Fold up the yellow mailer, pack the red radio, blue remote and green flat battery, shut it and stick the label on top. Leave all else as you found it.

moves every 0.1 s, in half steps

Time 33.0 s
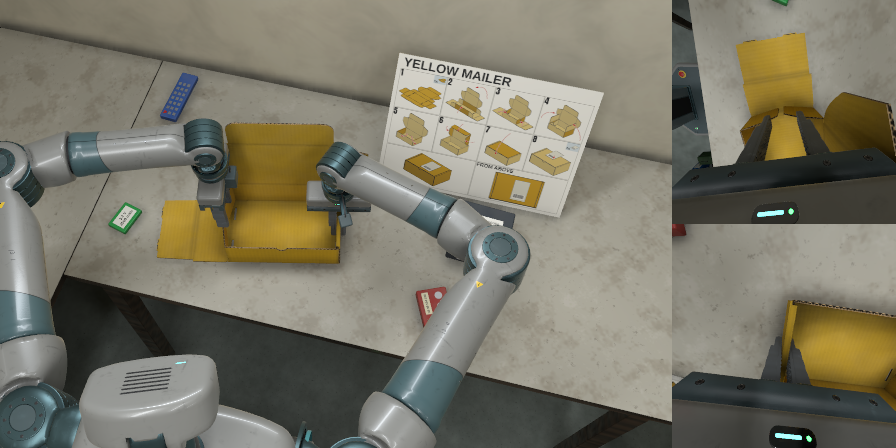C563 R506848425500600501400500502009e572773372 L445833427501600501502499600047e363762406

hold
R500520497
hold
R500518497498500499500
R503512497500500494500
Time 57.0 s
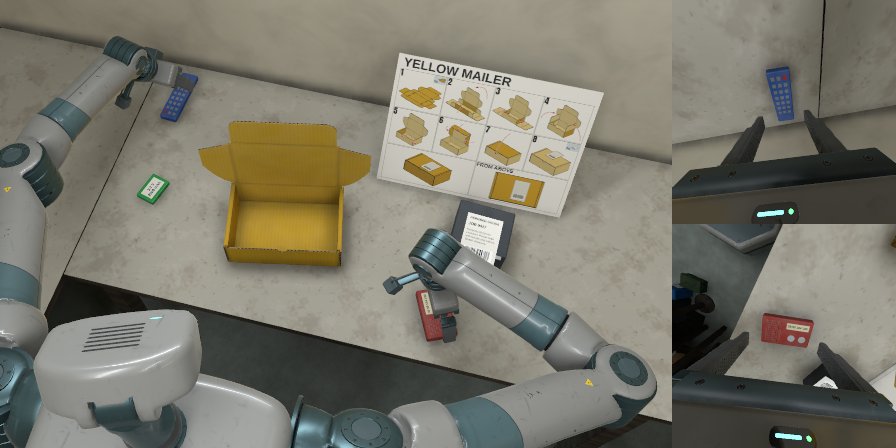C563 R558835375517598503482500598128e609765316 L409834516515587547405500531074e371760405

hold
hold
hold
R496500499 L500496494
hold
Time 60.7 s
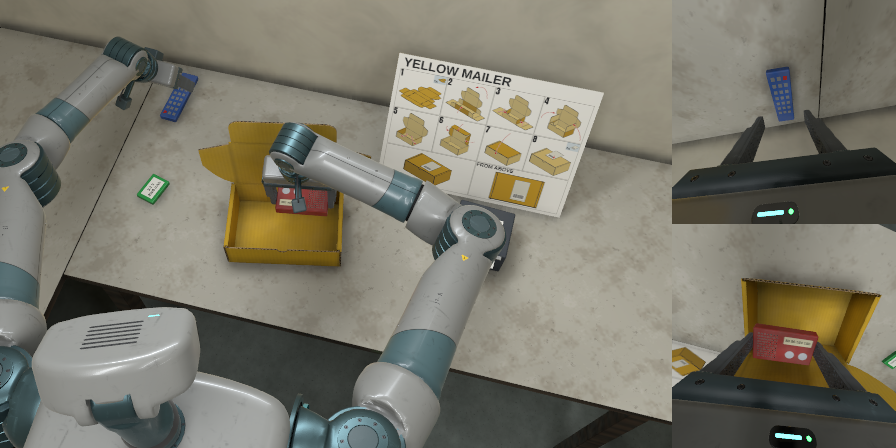C563 R486823430501599516400500506107e558762375 L409835516515587548405500530074e370760405

R496498505502496501500
R503498497
hold
hold
hold
hold
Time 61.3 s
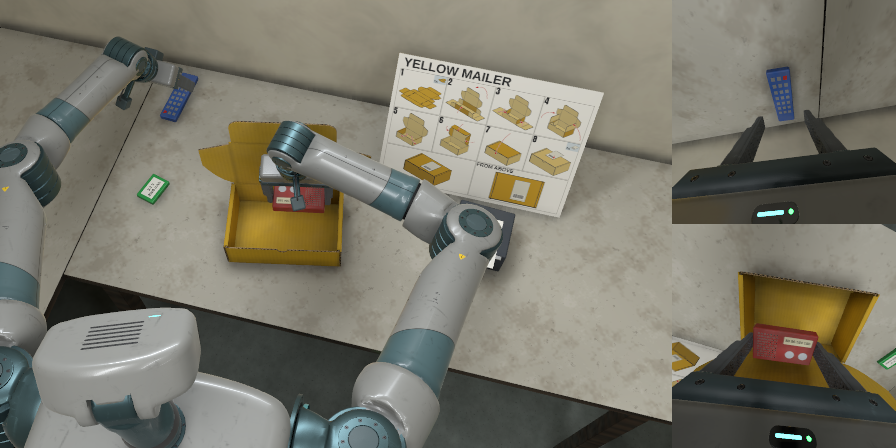C563 R486823431501599517400500504107e558763375 L409835516515587548405500530074e370760405

hold
R503496497
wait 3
R502536507
R504578514
R504614514
R504618511e483558486
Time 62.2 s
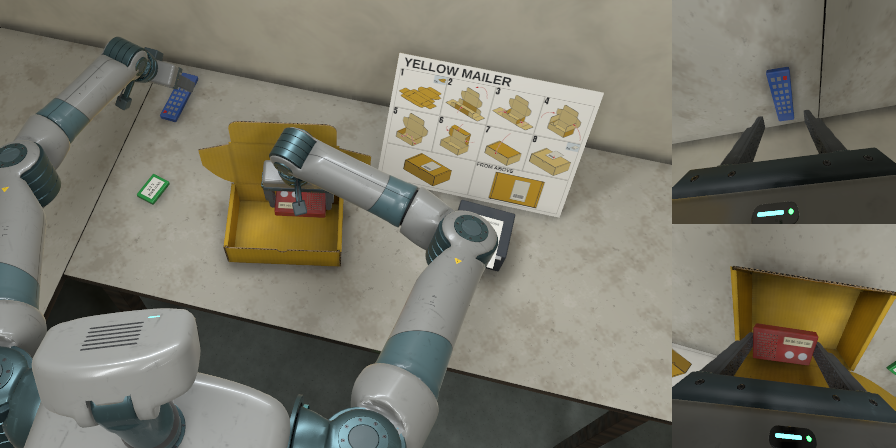C563 R486834433501599516400500504107e556768374 L409835516515587548405500530074e370760405

R503598503e488546487
R501570498
R501538498
R500516497502500501510
R501504498503500500509
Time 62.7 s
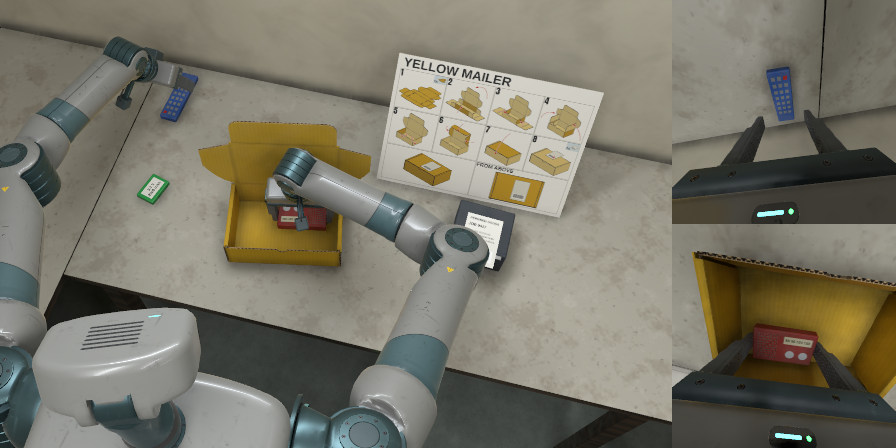C563 R486849433501599517400500504117e555775372 L409834516515587548405500530074e370760405

hold
R501498498500500500500
R500492497
R500464497
R501430496
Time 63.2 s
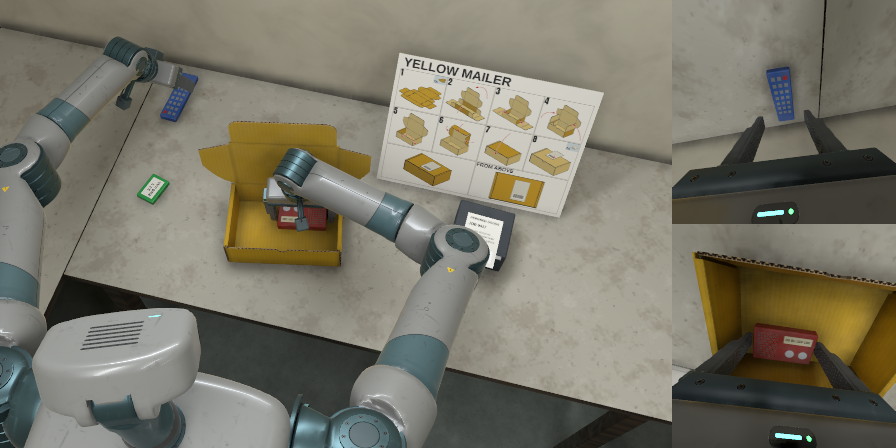C563 R486847433500599517400500504116e555775372 L409835516515587548405500530074e370760405

R501392493
R507370485
R534370481497500503500e543432502
R569386477494498508500
R607418478490498512500
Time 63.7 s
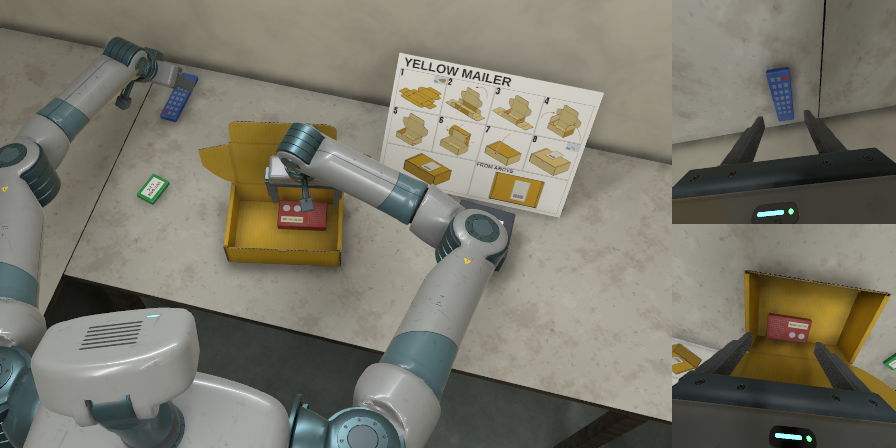C563 R491823431499599517400498504116e563762373 L409835516515587548405500530074e370760405

R633444481487498515481
R648462483486500517500
R651468486486500517460
R649472484486498517473
R645472486487498515460e571476437
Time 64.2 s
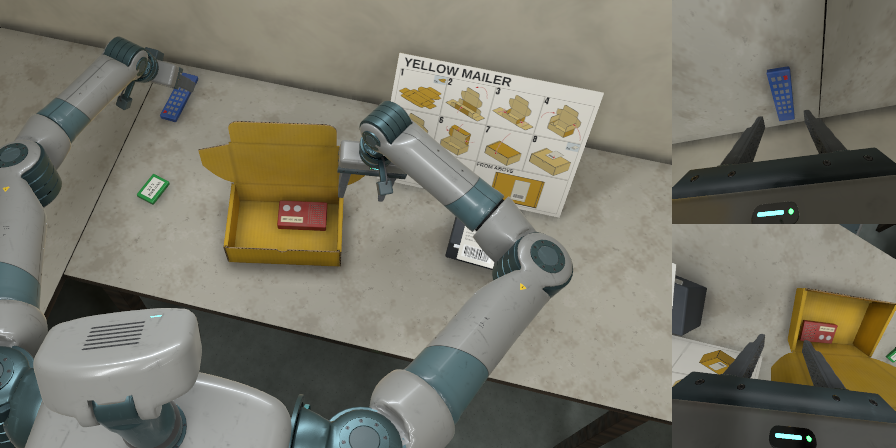C563 R521814428487599507401487504070e584758359 L410834516515587548405500530074e370760405

R629476486488498514460
R604478488491500511460
R565486492494500508500
hold
R507496498
